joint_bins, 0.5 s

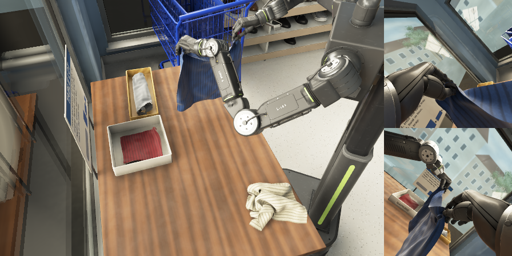R joints 75 63 -80 135 31 -39 57, 481 -87 1170, 41 34 -85, 65 54 53, 0, tips 16 47 102, 17 57 105, 5 35 103, -11 41 102, -23 43 92. L joints 46 22 -35 102 14 -60 29, 658 79 1171, 55 -15 -82, -79 22 -57, 0, tips 14 -31 105, 22 -40 105, 3 -40 107, -11 -39 102, -23 -40 92. Torso joints 841. Base. Camera 153 1057 1906, 30 -61 -74, -91 -41 -3

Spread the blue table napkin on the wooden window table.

128 129 128 128 128 129 128 0 128 128 128 128 128 128 128 128 128 128 128 128 128 128 128 128 127 128 128 127 127 128 0 128 128 128 128 128 128 128 128 128 128 128 128 128 128 128 128 126 125 122
